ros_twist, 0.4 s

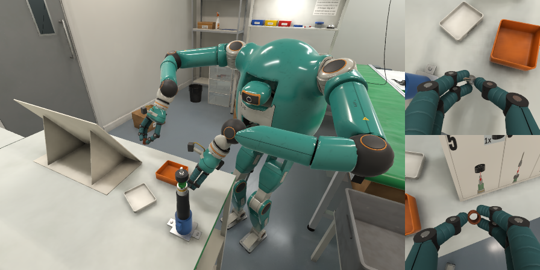R 558 -197 89, 55 5 -84, 23 -97 9, 12, tips 0 -15 145, 12 14 147, -12 14 147. L 525 103 71, 43 -30 -85, -70 -70 -11, 4, tips 0 11 145, 12 -13 147, -12 -7 146. Base. Camera 772 503 551, -50 -68 -53, -82 58 2

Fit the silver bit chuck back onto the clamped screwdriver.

right_twist: {linear: {x: 0.000, y: 0.000, z: 0.000}, angular: {x: 0.00, y: 0.00, z: 0.00}}
right_gripper: {position: 0.000}
right_thumb: {thumb_x: 0.000, thumb_y: 0.000, thumb_z: 0.000}
right_index: {index_x: 0.000, index_y: 0.000, index_z: 0.000}
right_middle: {middle_x: 0.000, middle_y: 0.000, middle_z: 0.000}
left_twist: {linear: {x: 0.003, y: 0.077, z: 0.206}, angular: {x: 0.04, y: 0.01, z: 0.38}}
left_gripper: {position: 0.000}
left_thumb: {thumb_x: 0.000, thumb_y: -0.005, thumb_z: -0.002}
left_index: {index_x: 0.000, index_y: 0.005, index_z: -0.004}
left_middle: {middle_x: 0.000, middle_y: 0.002, middle_z: -0.002}
cmd_vel: {linear: {x: 0.000, y: 0.000}, angular: {z: 0.000}}
